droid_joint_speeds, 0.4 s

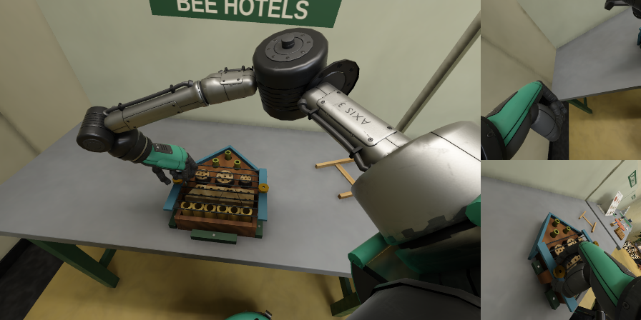R joints 105 9 -113 81 90 -105 159, 488 -66 110, 0 1 -100, -1 -100 -1, 34, tips 15 23 124, 24 71 126, 6 71 125, -10 41 64, -21 39 59. L joints 93 98 -70 129 87 -70 24, 410 337 272, 0 0 -100, -99 16 0, 0, tips 22 -44 80, 17 -48 125, 6 -43 74, -10 -41 66, -22 -39 60. Torso joints 273. Base. Head -28 39. Camera 117 -40 511, 62 -37 -69, -47 -88 5

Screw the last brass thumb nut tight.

[0.34, 0.47, -0.25, 0.98, -0.85, 0.85, -1.28, 0.64, 0.000, 0.000, 0.000, 0.000, 0.000, 0.000, 0.000, 0.000, 0.000, 0.000, 0.000, 0.003, 0.000, 0.000, 0.002, 0.00, 0.00, 0.00, -0.01, 0.01, -0.01, -0.01, 1.00, 0.000, 0.000, 0.000, 0.000, 0.000, 0.000, 0.000, 0.000, 0.000, 0.000, 0.000, 0.000, 0.000, 0.000, 0.000, -0.003, 0.000, 0.000, 0.000, 0.00, 0.00]
